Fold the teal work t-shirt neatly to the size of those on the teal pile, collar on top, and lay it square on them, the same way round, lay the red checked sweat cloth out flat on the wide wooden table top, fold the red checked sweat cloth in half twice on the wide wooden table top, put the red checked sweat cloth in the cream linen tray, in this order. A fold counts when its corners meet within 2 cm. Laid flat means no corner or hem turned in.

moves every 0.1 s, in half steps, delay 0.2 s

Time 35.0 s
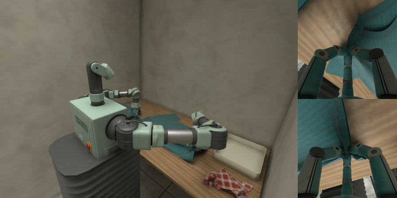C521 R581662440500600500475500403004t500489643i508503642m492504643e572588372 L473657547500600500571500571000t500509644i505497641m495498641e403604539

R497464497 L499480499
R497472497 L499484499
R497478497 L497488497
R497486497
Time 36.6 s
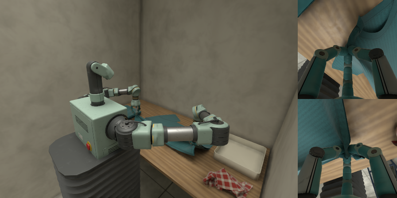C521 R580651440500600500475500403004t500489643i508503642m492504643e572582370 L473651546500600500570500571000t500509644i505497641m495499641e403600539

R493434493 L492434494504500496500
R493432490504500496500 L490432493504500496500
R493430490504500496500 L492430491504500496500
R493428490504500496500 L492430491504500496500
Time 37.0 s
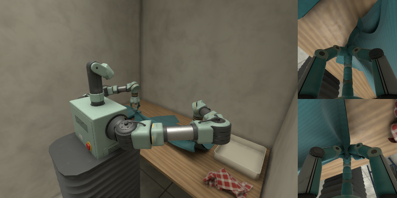C521 R580642439502600502475503403004t500489643i508503642m492504643e571578367 L472642546502600502570497571000t500509644i505497641m495499641e401595540

R492428491504500496500 L492428491
R492428491504500496500 L492428491504500496500
R493428493504500496500 L492428491
R493428490504500496500 L492428491504500496500
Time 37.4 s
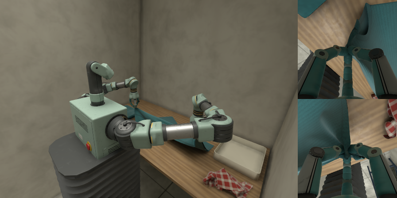C521 R579631438504600505475506403004t500489644i508503642m492504643e570572364 L471631544505600505570493571000t500509644i505497641m495499641e400589540

R493428490 L492428491504500496500
R493430490504500496500 L492430491504500496500
R493430490 L492432491504500496500
R493434493504500496500 L492434494
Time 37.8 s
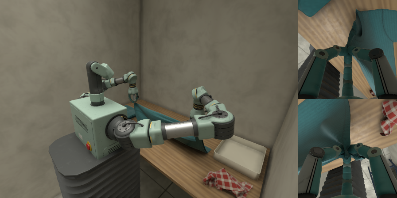C521 R578619437507599508475509404004t500489644i508503642m492504643e569567362 L470619543507599507570490571000t500509644i505497641m495499641e399582540

R493440493 L493440496503500497500
R494450494502500496500 L494450494503500497500
R494460494 L494462494
R496470496503500497500 L496470496503500497500
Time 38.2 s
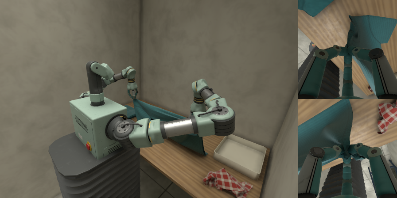C521 R577608436509599510475512404004t500489644i508503642m492504643e567562360 L469608543509599509570487570000t500509644i505497641m495499641e398576539

R497482497501500499500i475488481
hold
hold
hold
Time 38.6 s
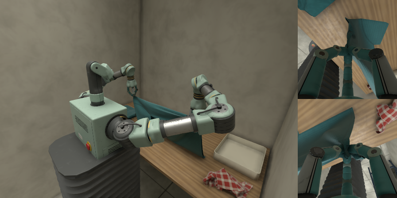C521 R577603435510599511475513404004t500489644i508503642m492504643e566559360 L469603542511599510570485570000t500509644i505497641m495499641e398572539

R497496497
R497496497
hold
hold
hold
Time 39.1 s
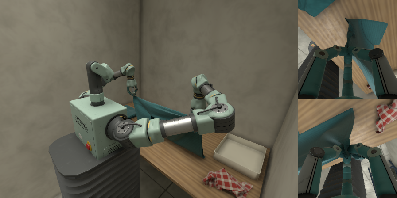C521 R577603435510599510475513404003t500488644i508503642m492504643e566559360 L469603542511599511570485570000t500509644i505497641m495499641e398572539

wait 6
R497490497501500499500 L496490496
R496484496503500497500 L494482494501500499500
R493472493504500496500 L493472493503500497500
R490464490504500496500 L492464491506500494500
R489454488506500494500 L489454488507500493500
R488446487507500493500 L488446487507500493500
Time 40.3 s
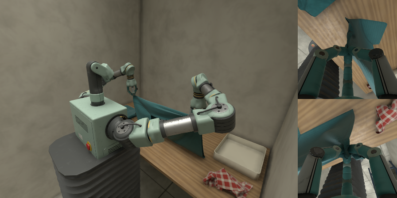C521 R576601435511599511475514404003t500488644i508503642m492504643e566558359 L468601542511599511570484570000t500509644i505497641m495499641e397571538

R486438485509500492500 L485438487507500493500
R485434484509500492500 L485434484509500492500
R483430483509500492500 L485430484509500492500
R483430483509500492500 L483430483509500492500
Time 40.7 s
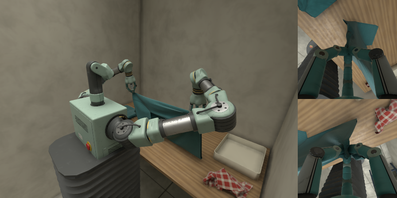C521 R575593433515598515476519405003t500488644i508503642m492504643e564555356 L467593540515598515569479569000t500509644i505497641m495499641e395567537

R483428483509500492500 L483430483509500492500
R485430484509500492500 L485430484509500492500e485456484
R485430484509500492500 L485430484510500490500e482452481
R485430484510500490500 L483430485510500490500
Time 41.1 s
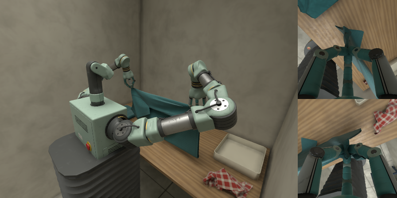C521 R572582431520596520477525406003t500488644i508503642m492504643e562551353 L465582538520596520568472568000t500509644i505497641m495499641e393561535

R485430484510500490500 L482430484510500490500
R485430484510500490500 L483430483509500492500
R485430484507500490500 L483430483509500492500
R485430484507500490500 L485430484509500492500
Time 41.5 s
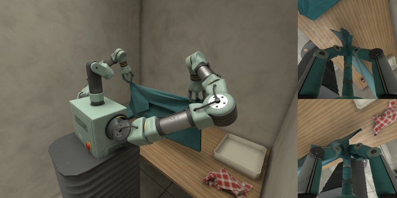C521 R570570429525594525478531407003t500488644i508503642m492504643e559546351 L462570536525593525566464566000t500509643i505497641m495499641e390553532

R485432484509500492500 L485434484509500492500
R485438484509500492500 L486438485509500492500e489462477
R486446485507500493500 L488446487507500493500
R489454488506500494500 L489452488506498494500
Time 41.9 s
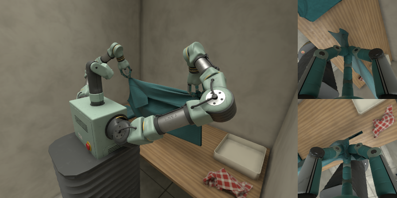C521 R568559426530591530480536409003t500488644i508503642m492504643e556541349 L460559533530591530564458564000t500509643i505497641m495499641e388547529

R492464491504500496500 L490464493504500496500
R494472494504500496500 L493472493504500496500
R496482496 L494484497
hold
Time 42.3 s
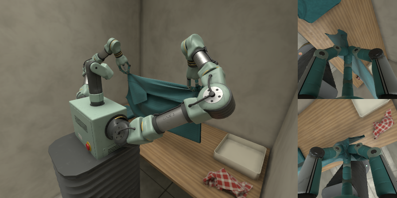C521 R566551425533588533482540410003t500488644i508503642m492504643e553538348 L459551532533588533562453563000t500509643i505497641m495499641e386542526

hold
hold
hold
hold
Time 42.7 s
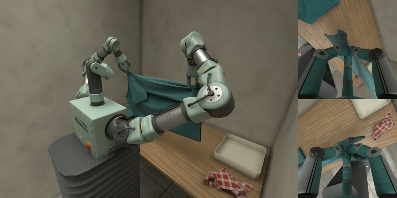C521 R566549424534588534482542411003t500488644i508503642m492504643e553538347 L458549531534588534562452562000t500509643i505497641m495499641e385541525

hold
hold
hold
hold
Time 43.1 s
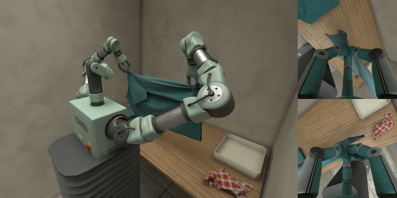C521 R566549424534588534482542411003t500488644i508503642m492504643e553538347 L458549531534588534562452562000t500509643i505497641m495499641e385541525

hold
hold
hold
hold
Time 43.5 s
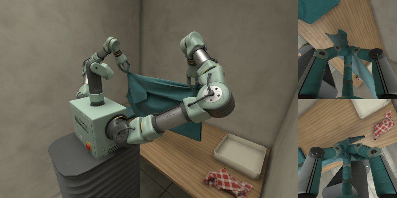C521 R566549424534588534482542411003t500488644i508503642m492504643e553538347 L458549531534588534562452562000t500509643i505497641m495499641e385541525

hold
hold
hold
hold
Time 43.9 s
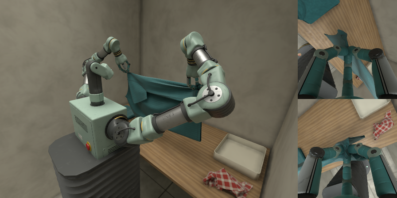C521 R566549424534588534482542411003t500488644i508503642m492504643e553538347 L458549531534588534562452562000t500509643i505497641m495499641e385541525

R499502499 L499500499
R500510500 L500506500
R501518501 L501514501
R504526504 L504520504
R507534507499500501500 L506526506499500501500
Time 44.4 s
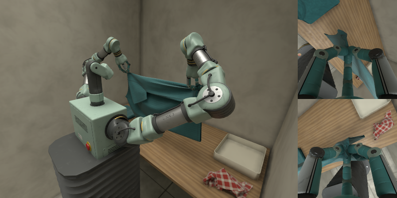C521 R566550425534588534482542411003t500488644i508503642m492504643e553538347 L458550532534588534562452562000t500509643i505497641m495499641e385541525

R508542509 L510530510
R512548513 L512536513
R515554516499500501500 L515540516
R518556519 L517544517499500501500
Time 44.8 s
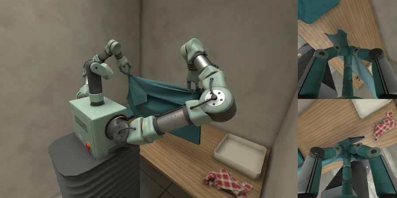C521 R568556426533588534482541411003t500488644i508503642m492504643e555541347 L460555533533588533562453562000t500509643i505497641m495499641e386544527

R519556520 L519544520
R522556523 L522544523
R525556526499500501500e517524515 L525544526
R528556529 L526546530500500500500
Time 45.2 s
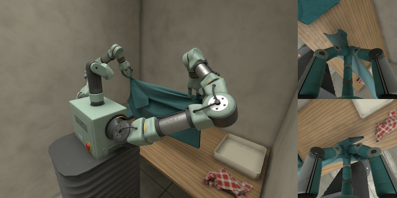C521 R571566430533589533481540410003t500488644i508503642m492504643e558546348 L463562536533589533563454563000t500509643i505497641m495499641e387549530

R529554530 L527546532499500501500
R530554535 L530548535
R533554535499500501500 L534548536
R536556538 L537548539
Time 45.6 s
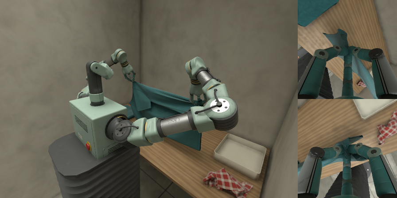C521 R576576435532589532481539410003t500488644i508503642m492504643e561550351 L468570542532589532563455563000t500509643i505497641m495499641e390554533

R540554539 L539546541499500501500
R539552541 L539544541
R537546539500500500500 L537542539
R533540535 L533538535
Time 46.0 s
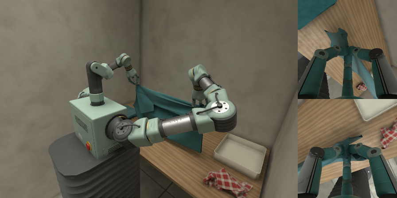C521 R583586441531590531481538410003t500488644i508503642m492504643e564555355 L475579548531590531563456563000t500509643i505497641m495499641e394559535

R529534530 L529532530
R522526523500500500500 L522524523500500500500
R517518517 L517516517t500480487
R510508510 L508508509
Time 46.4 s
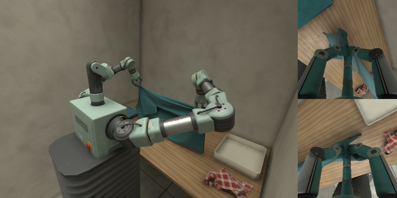C521 R589593447531590531481538409003t500488644i508503643m492504643e566558361 L481586554531590531564456564000t500509643i505497641m495499641e399563536

hold
hold
hold
Lm523512482
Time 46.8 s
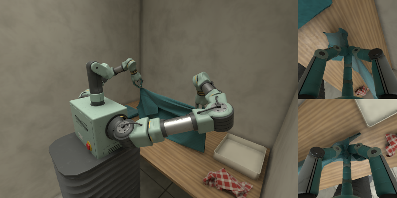C521 R591595450530590531481537409003t500488644i508503643m492504643e567560363 L483588556531590531564457564000t500509644i505497642m495498641e401564537

hold
hold
Lm523511481
Lt500482488
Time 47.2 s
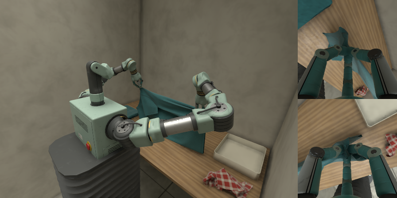C521 R591595449531590531481538409003t500488644i508503643m492504643e567560363 L483588556531590531564456564000t500506642i505499641m495499642e401564537

Li477512481
Lm524512480
Lt500505504i505496505m496496505
Lt500502504i503498505m498497505
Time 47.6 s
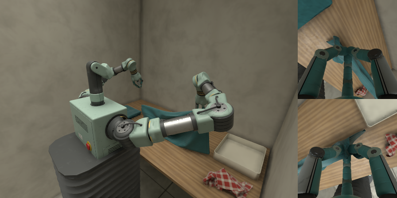C521 R591595449531590531481538409003t500489644i508503643m492504643e567560363 L483588556531590531564456564000t500507643i505498642m495498642e401564537

Li502498504m499498504
Lt500496500i498501501m503501501
Lt500494500i496502500m504502500
Lt500496498i495502498m505503497
